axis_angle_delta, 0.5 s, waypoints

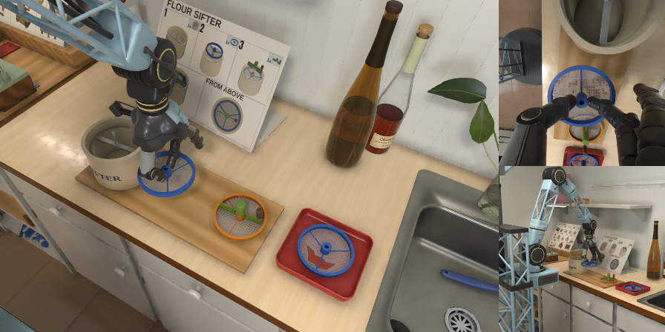R 558 29 131, 0 0 -100, 100 7 0, 17, tips 0 -21 175, 30 98 175, 0 19 177, -30 98 175. Camera 157 -358 770, 59 27 -76, 46 -89 4

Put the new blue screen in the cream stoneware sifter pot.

position: 1.0 8.0 5.2; rotation: 0.23 0.88 -0.41 0.3; gripper: 0.3; thumb: 0.0 0.6 -0.2; index: 0.0 -0.3 0.1; middle: 0.0 -1.1 -0.4; ring: 0.0 -0.3 0.1
